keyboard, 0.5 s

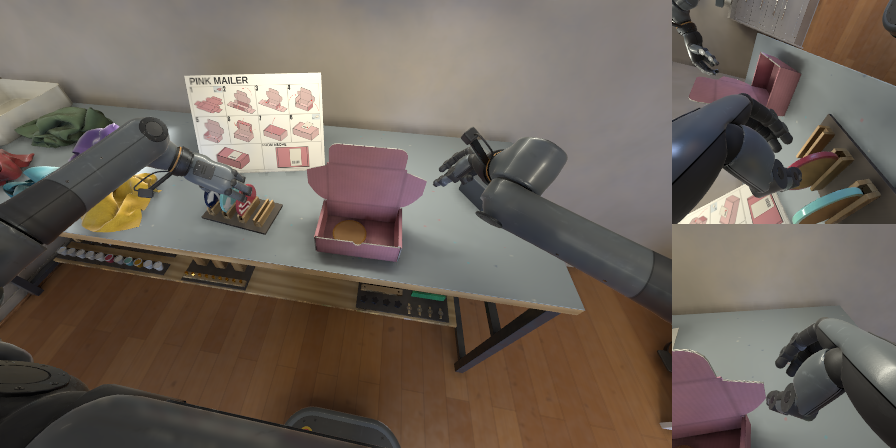R 246 404 482, -47 82 33, 57 0 82, 30, tips 17 23 124, 26 70 125, 6 70 124, -13 40 67. L -263 490 513, 14 87 48, -95 -1 30, 31, tips 17 -23 123, 26 -71 125, 6 -70 125, -13 -40 67. Base. Head 10 50. Camera 609, 0 77 64, 100 0 0

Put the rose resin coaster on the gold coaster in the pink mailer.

L> d1 f14 w10 x9 thumb 0 -4 0 index -1 6 0 middle 0 6 0
